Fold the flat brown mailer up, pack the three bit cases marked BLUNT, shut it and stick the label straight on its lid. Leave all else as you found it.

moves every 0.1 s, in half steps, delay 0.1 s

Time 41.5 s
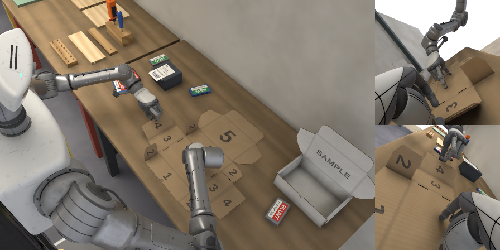C550 R512789437499600505461495592072t509488629i516606635m507547580r489543571e515734326 L468779487532590470434544561007t517465621i518430623m507453580r489456571e359731488

Rt500499500 L483554521524500526500t500501501
Rt500501500 L487552515521500519500t499507502
Rt500499500 L493526508
Rt500501500 Lt499505501
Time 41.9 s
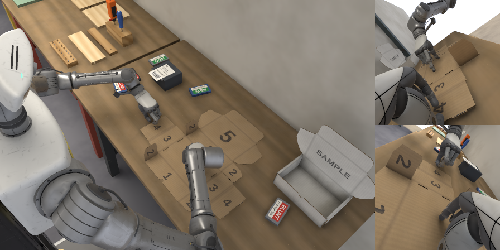C550 R512789437499600505461495592072t509488629i516606635m507547580r489543571e515734326 L465788491519597482430526566005t517463621i518430623m507453580r489456571e360729490

Rt500499500 L500500498500500502500
Rt500501500 L500500498
Rt500499500
R500508494t500501500
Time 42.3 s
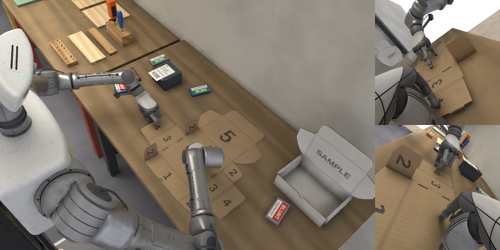C550 R512789437499600505461495592072t509488629i516606635m507547580r489543571e515734326 L465789491518597483429524567010t517468622i518430623m507453580r489456571e360729490

R500492494t500499500
R505482484t500501500 L500498498
R514480467496498498500t500502502
R516492463498496500500t500504504i499503500
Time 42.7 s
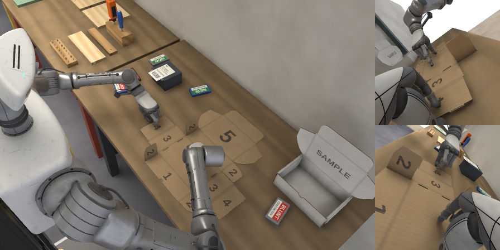C550 R513787434500600502461498592069t509489630i517601637m507547580r489543571e517733323 L465789491517597483429524566010t517468622i518430623m507453580r489456571e360729490

R509510479t500504504i499505499
R505522492t500503501
R500522498t500503500i500502499
R500518498
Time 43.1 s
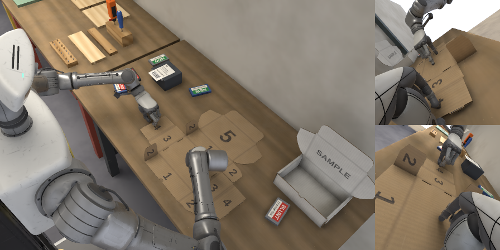C550 R514788431499600502460498592068t509492633i516605636m507547580r489543571e517732322 L465789491518597483429524567010t517468622i518430623m507453580r489456571e360729490

Rt501505501
Rt501506501
Ri500502500
Rt501507501i500502499
Rt501508501 L502502498502500502500
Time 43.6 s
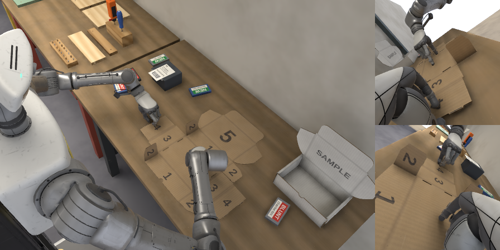C550 R515788431499600502460498592068t509492633i516605636m507547580r489543571e517732322 L465789491518597483429524567010t517468622i518430623m507453580r489456571e360729490

Ri500502499 L504510496506500504500
R500518498t501509502 L507510492502500500500
Rt501509502 L509502491493500491500
Rt502510502 L509482489483500483500
